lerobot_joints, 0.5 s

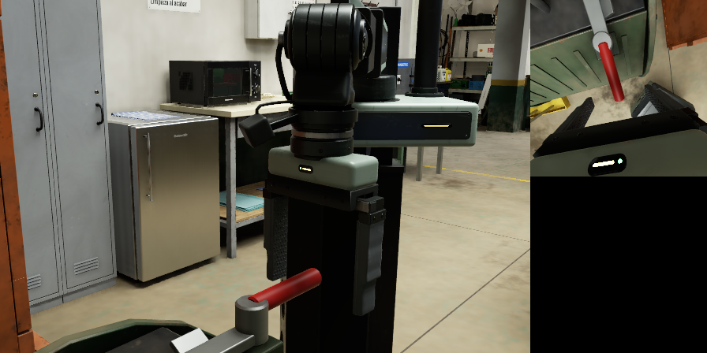R joints 16 138 0 -90 32, 684 -185 951, 1 -1 -100, -74 -67 0, 110. Torso joints 707. Camera 1229 -270 1194, -97 5 -22, 5 100 0
{"j1.pos": 16.2, "j2.pos": 138.3, "j3.pos": -0.2, "j4.pos": -89.6, "j5.pos": 31.6, "grip.pos": 100, "t1.pos": 707.5}

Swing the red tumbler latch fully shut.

{"j1.pos": 11.1, "j2.pos": 48.5, "j3.pos": -0.2, "j4.pos": -89.8, "j5.pos": 36.7, "grip.pos": 100, "t1.pos": 707.6}
